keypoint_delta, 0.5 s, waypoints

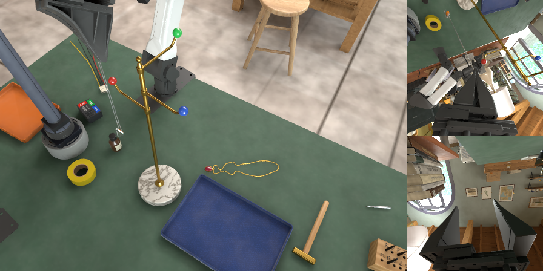R -229 550 -23, 80 15 -58, 57 10 82, 75. L -151 354 399, -3 71 -70, 65 -52 -55, 0. Camera 678, 4 83 56, 100 -4 0

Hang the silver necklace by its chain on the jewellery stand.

R500500500 L504498489502502503502502503
